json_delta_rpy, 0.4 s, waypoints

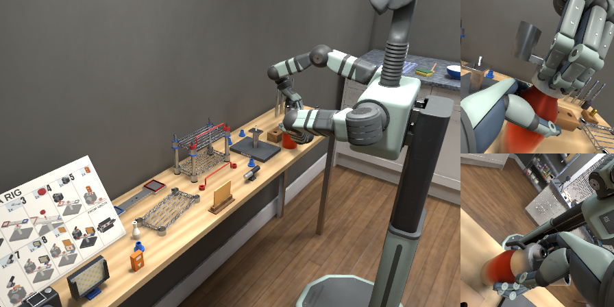R 485 -283 189, 1 -1 -100, -99 15 -1, 55, tips 16 2 104, 19 70 105, 4 69 105, -10 63 102. L 493 -296 119, 18 -95 -27, -98 -18 -2, 71, tips 14 4 105, 18 -82 106, 4 -78 106, -10 -80 103. Base. Camera -122 1348 914, 44 -76 -49, -86 -51 1

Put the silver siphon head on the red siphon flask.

{"right": {"position": {"x": -1.0, "y": 0.4, "z": 32.5}, "rotation": {"roll": 0.1, "pitch": 0.2, "yaw": -0.1}, "grip": 0.81, "thumb": {"thumb_x": -1.8, "thumb_y": -3.9, "thumb_z": -1.1}, "index": {"index_x": -1.0, "index_y": 8.7, "index_z": -0.3}, "middle": {"middle_x": 0.0, "middle_y": 9.1, "middle_z": 0.0}, "ring": {"ring_x": 0.0, "ring_y": 12.6, "ring_z": 0.0}}, "left": {"position": {"x": -0.1, "y": 1.1, "z": -0.6}, "rotation": {"roll": 0.0, "pitch": 0.3, "yaw": 0.1}, "grip": 0.70, "thumb": {"thumb_x": 0.5, "thumb_y": -38.9, "thumb_z": -1.1}, "index": {"index_x": -0.7, "index_y": 18.5, "index_z": 2.1}, "middle": {"middle_x": -0.2, "middle_y": 14.3, "middle_z": -2.5}, "ring": {"ring_x": 0.6, "ring_y": 9.6, "ring_z": 0.6}}, "base": {"forward": -0.3, "left": 0.1, "turn_left": 0.0}}
